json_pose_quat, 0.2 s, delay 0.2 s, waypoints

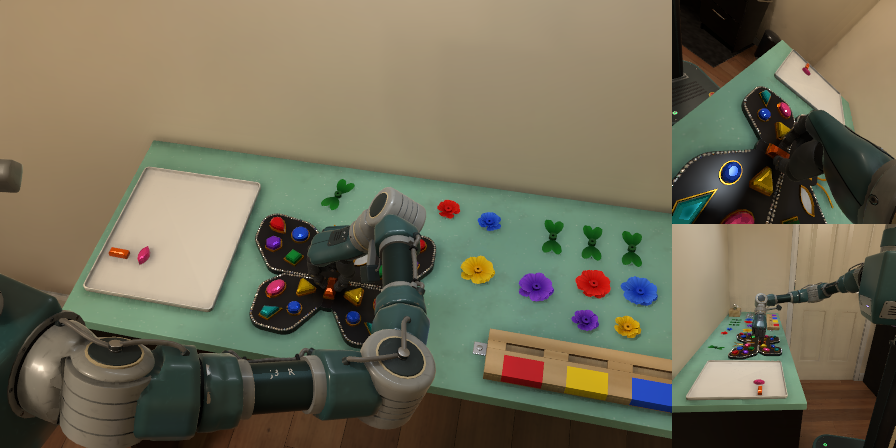R 527 -193 808, 0 3 -100, -21 98 3, 2, tips 15 35 124, 16 58 125, 7 45 62, -10 43 56, -22 41 51. Base. Camera -218 -618 1967, 57 31 -76, 44 -90 -4
{"arm": {"position": [0.527, -0.193, 0.808], "rotation": [0.002, -0.105, 0.994, 0.014], "gripper": 0.002, "thumb": [0.015, 0.035, 0.124], "index": [0.016, 0.058, 0.125], "middle": [0.007, 0.045, 0.062], "ring": [-0.010, 0.043, 0.056], "little": [-0.022, 0.041, 0.051]}, "base": [0.000, 0.000, 0.000]}

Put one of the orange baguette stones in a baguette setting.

{"arm": {"position": [0.527, -0.193, 0.809], "rotation": [0.005, -0.100, 0.995, 0.018], "gripper": 0.007, "thumb": [0.015, 0.031, 0.124], "index": [0.016, 0.062, 0.125], "middle": [0.007, 0.045, 0.063], "ring": [-0.011, 0.043, 0.056], "little": [-0.021, 0.041, 0.052]}, "base": [0.000, -0.001, 0.000]}
